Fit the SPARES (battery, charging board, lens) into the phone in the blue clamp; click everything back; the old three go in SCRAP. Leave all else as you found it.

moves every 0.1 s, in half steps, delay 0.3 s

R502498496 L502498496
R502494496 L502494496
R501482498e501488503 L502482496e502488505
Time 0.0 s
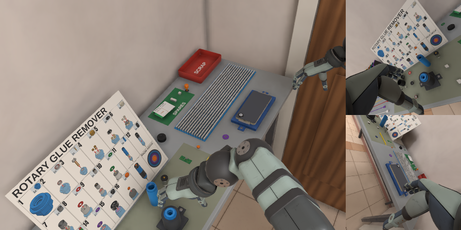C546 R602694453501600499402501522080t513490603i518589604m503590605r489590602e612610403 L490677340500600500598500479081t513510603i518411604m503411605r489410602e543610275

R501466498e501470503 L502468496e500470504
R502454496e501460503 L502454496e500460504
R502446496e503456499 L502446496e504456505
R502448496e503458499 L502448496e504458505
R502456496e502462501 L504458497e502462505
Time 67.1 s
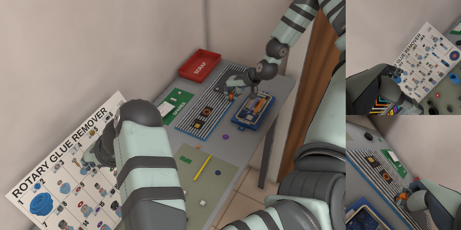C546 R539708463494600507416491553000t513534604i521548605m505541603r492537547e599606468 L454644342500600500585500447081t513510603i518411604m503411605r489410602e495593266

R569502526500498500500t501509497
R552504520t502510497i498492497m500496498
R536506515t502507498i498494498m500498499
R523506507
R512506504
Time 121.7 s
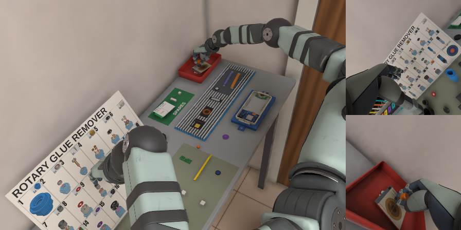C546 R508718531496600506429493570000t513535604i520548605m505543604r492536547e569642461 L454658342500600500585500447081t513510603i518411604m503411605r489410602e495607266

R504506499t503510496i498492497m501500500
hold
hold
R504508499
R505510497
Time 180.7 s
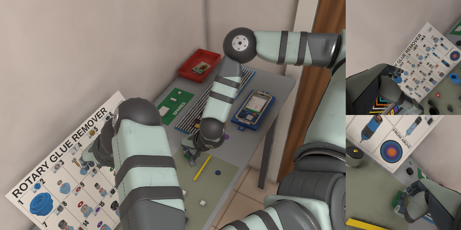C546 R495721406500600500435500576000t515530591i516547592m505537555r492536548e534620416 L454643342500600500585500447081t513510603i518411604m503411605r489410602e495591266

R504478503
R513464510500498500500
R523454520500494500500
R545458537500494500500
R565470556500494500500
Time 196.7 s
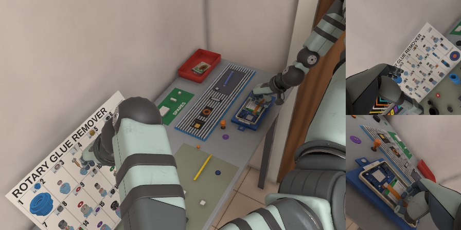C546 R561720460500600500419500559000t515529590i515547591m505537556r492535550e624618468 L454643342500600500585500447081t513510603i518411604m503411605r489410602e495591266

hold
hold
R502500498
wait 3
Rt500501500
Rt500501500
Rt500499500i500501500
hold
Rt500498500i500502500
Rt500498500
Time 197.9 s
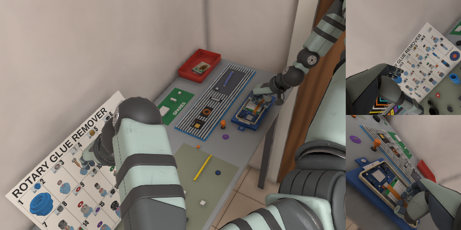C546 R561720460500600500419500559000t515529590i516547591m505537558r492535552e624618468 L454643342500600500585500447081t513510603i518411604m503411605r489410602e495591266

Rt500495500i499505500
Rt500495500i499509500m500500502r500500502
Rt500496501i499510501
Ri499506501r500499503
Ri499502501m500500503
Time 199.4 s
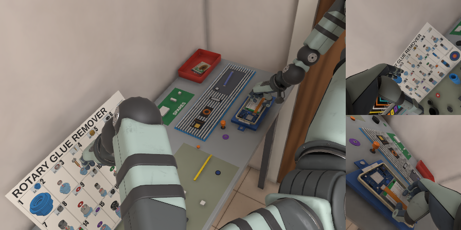C546 R561717460500600500419500559011t514522591i514556592m505537562r492533555e625616467 L454643342500600500585500447081t513510603i518411604m503411605r489410602e495591266

hold
R502498498502486500500i500498500
R502498498502472500500t501504500i501495500
R500498498500466500500i501495500
R500500498500466500500i501494500
R500500498500466500500t500502500i500495500
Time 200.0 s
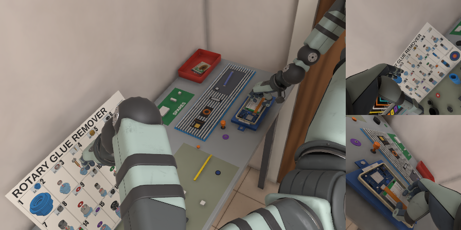C546 R561717460500600500417500556010t514523591i514556592m505537562r492533555e626616467 L454643342500600500585500447081t513510603i518411604m503411605r489410602e495591266

R500498498500466500500t500502500i501495500
R500498498500466500500i501495500e496492499
R503498496500466500500t500503499i501495499
R502498498500468500500t500504499i500496499
R500498498500468500500t500504500
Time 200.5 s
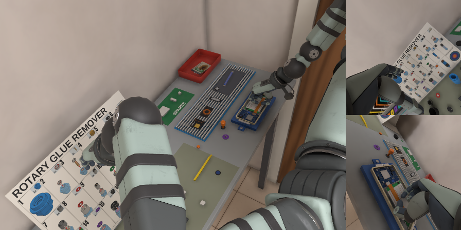C546 R561717460500600500404500526002t515528591i515548592m506537562r492533555e625612467 L454643342500600500585500447081t513510603i518411604m503411605r489410602e495591266

R500500498500466500500t500504500
R500500498500466500500t500504500i500499500
R500500498500466500500t500504500
R501500496500468500500t500501499
R503502496500480500500t500502498i501497498m500500498r500501499
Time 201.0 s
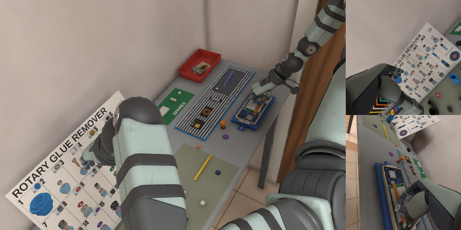C546 R561717459500600500400500495000t515532591i516543591m506537562r492533555e622610467 L454643342500600500585500447081t513510603i518411604m503411605r489410602e495591266

R502504498i501496498m500500497r500500498
R502506500r500500497
R502506498m500500497
R502506498
R502506500r500501499
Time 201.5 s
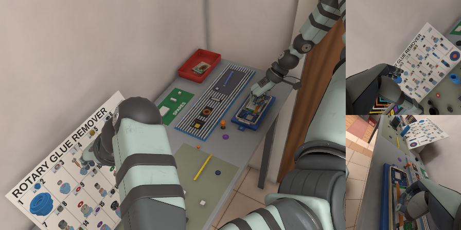C546 R561718459500600500404500473000t515534590i516543591m506537561r492534554e618609468 L454643342500600500585500447081t513510603i518411604m503411605r489410602e495591266

R502510500t500504498i500497498
R504516501t501508496i501494496m500500499r500501499
R506522503t502510495i502492495m500500497r500500498
R505526505r500500498
R507528505r500500498
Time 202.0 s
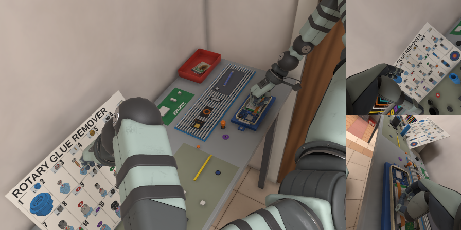C546 R561720459500600500404499473000t514533590i517541590m506537558r492534552e618611468 L454643342500600500585500447081t513510603i518411604m503411605r489410602e495591266

Ri501493497m500500498r500500498
Rr500501498
Rm500501498
Rt501511498
Rr500501499
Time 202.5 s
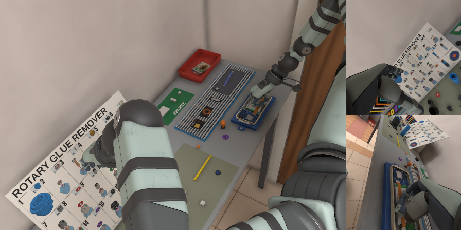C546 R561720459498600500404498473000t515532588i517541588m506537555r492535549e617612469 L454643341500600500585500447081t513510603i518411604m503411605r489410602e494591267

R510524503
R508518503
R508510501
R506504501e508500499
R504498499
R504492499t501510496
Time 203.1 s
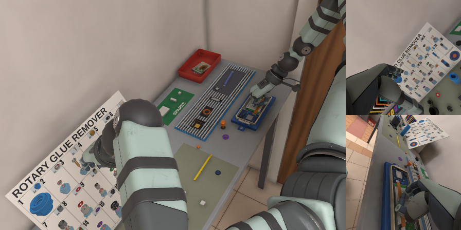C546 R561720459499600499404499473000t515533588i517541589m506538553r492536547e617612469 L454643341500600500585500447081t513510603i518411604m503411605r489410602e494591267

R502484498i501492495
R503474496
R503470496
R500482498
R500494498
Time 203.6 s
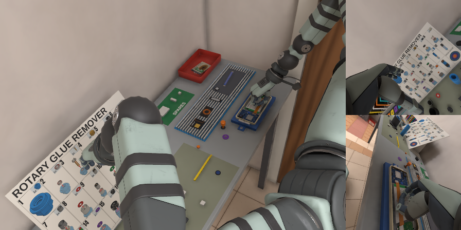C546 R561718459500600500404500473000t514534590i517542591m506538553r492536547e619609468 L454643342500600500585500447081t513510603i518411604m503411605r489410602e495591266

hold
hold
Rt501506496i501494496m500500498r500501499 L502498498
R502498500t500501499i500499499
Rm500500501r500499501
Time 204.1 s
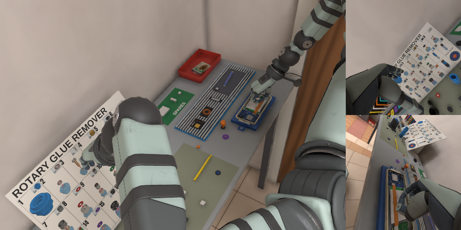C546 R561715459500600500404500473000t514534590i516542591m506538553r492536547e619606467 L454642342500600500585500447081t513510603i518411604m503411605r489410602e495591266

Rm500499503r500498503
Rt501501499m500499504
Rm500499503r500499503
hold
R499494504500510500500t500500499i500500499m500500502r500500502
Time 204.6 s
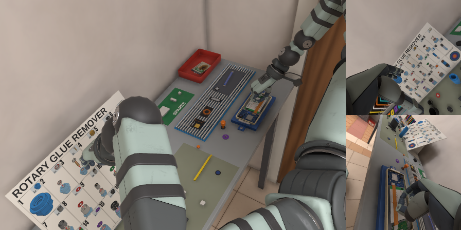C546 R561714459500600500404500473000t514534590i516543591m506538553r492536547e619606467 L454642342500600500585500447081t513510603i518411604m503411605r489410602e495591266

R494488515500524500500t500497500i500505500m500499503r500499503
R485488532500534500500t500494500i499509501m500500506r500499504
R477492549500536500500t500494501i499509501r500499504
R468496566500536500500
R463498577500536502500
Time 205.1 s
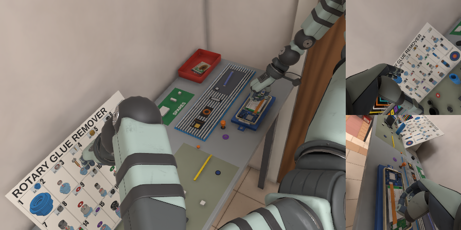C546 R560713461500600500402500482000t514532590i516544591m506536557r492535551e620605467 L454642342500600500585500447081t513510603i518411604m503411605r489410602e495591266

R460498583500536502500
R459498585500536500500
R459498585502534500500i500499500
R460496583502534500500
R465498574500536500500
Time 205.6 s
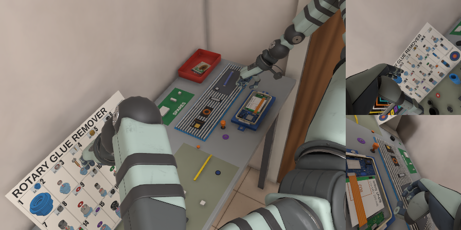C546 R551713480500600499401500516005t514526591i515553592m506537562r492534555e616608468 L454642342500600500585500447081t513510603i518411604m503411605r489410602e495591266

R471500559500536502500
R480504544502536502500
R488510527502534500500
R494510513500524500500
R497506504500510500500
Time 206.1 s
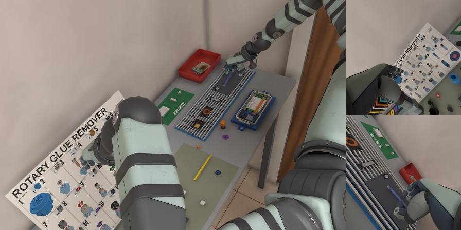C546 R541713501500600499412500548005t514526591i515552592m506537562r492534555e604611469 L454642342500600500585500447081t513510603i518411604m503411605r489410602e495591266

R500504500
hold
hold
hold
hold
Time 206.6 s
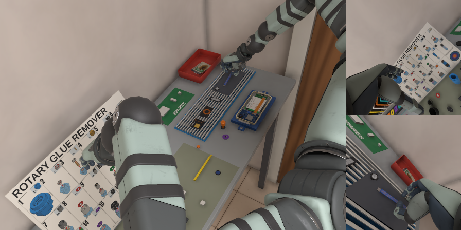C546 R538716505500600500422500563005t514526591i515552592m506537562r492534555e599613469 L454642342500600500585500447081t513510603i518411604m503411605r489410602e495591266

R500508498500494500500
R498518498502488500500
R498522498502484500500
R498518498500486500500
R500512498500492500500
R500508498
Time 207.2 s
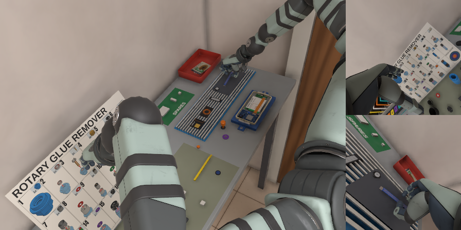C546 R538718505500600500418500558005t514526591i515552592m506537562r492534555e598615469 L454642342500600500585500447081t513510603i518411604m503411605r489410602e495591266

R500506498
R500506498
Re502508500
hold
hold
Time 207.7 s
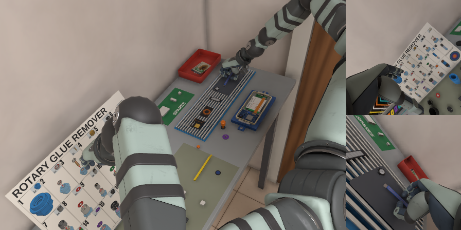C546 R537722505500600500415500553005t514526591i515552592m506537562r492534555e596618470 L454642342500600500585500447081t513510603i518411604m503411605r489410602e495591266

Rt500501500i500498500
Rt500505500i500495500
hold
Ri500495500
Rt501503500i501495500
Rt500499499i500499499
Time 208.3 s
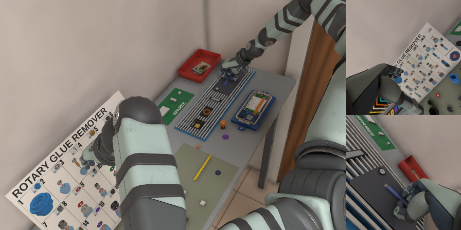C546 R537722505500600500415500553003t514527591i515550592m506537562r492534555e596619470 L454642342500600500585500447081t513510603i518411604m503411605r489410602e495591266

R502500498t501501498i501498498m500500499r500500499
Rt501503497i501497497m500500497r500500497
Ri501496498
Rt500504499m500500497
Rm500500497r500500498
